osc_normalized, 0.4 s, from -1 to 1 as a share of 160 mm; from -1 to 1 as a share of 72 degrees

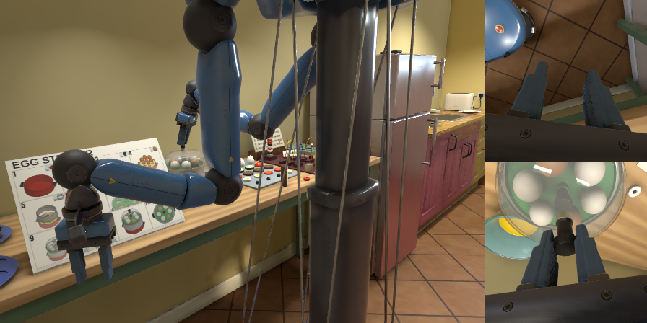R 624 24 223, 27 21 -94, -62 79 0, 23. L 120 514 82, 0 1 -100, 50 86 1, 41. Base. Camera -503 612 446, 75 -61 -25, -64 -77 -5

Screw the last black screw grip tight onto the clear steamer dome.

[0.003, -0.009, 0.000, -0.004, 0.006, -0.565, 0.99, 0.000, 0.000, 0.000, 0.000, 0.000, 0.000, 0.12, 0.000, 0.000, 0.000]
